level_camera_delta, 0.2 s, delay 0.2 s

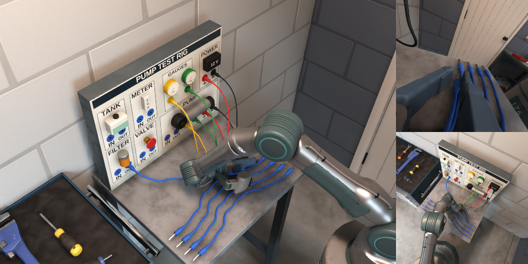R 187 1147 988, 83 31 47, 53 -12 -84, 19. Base. Camera 2057, 0 71 70, 100 0 0

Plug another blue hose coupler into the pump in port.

R495502509499488501500 B500500500
